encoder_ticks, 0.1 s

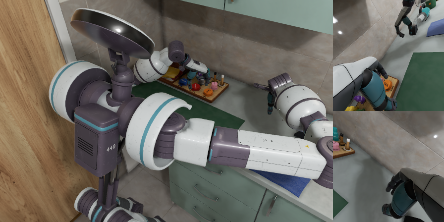R joints 102 71 -89 110 -120 55 -136, 716 -371 112, 0 0 -100, 100 7 0, 40, tips 21 28 153, 30 88 154, 6 88 155. L joints 64 29 -40 119 46 -90 15, 652 21 144, 5 3 -100, -75 66 -2, 47, tips 22 -12 153, 21 -104 154, 9 -54 93. Torso joints 502. Base. Camera -392 -560 1004, 59 46 -66, 58 -81 -5
3204,2852,1032,3298,682,2679,504,40,21,28,153,30,88,154,6,88,155,2779,2375,1597,3401,2570,1024,2221,47,22,-12,153,21,-104,154,9,-54,93,502,0,0,2048

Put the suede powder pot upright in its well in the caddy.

3204,2851,1032,3297,682,2679,503,40,21,28,153,30,88,154,6,88,155,2766,2364,1593,3443,2541,975,2308,49,22,-11,153,21,-105,154,9,-54,93,502,0,0,2048
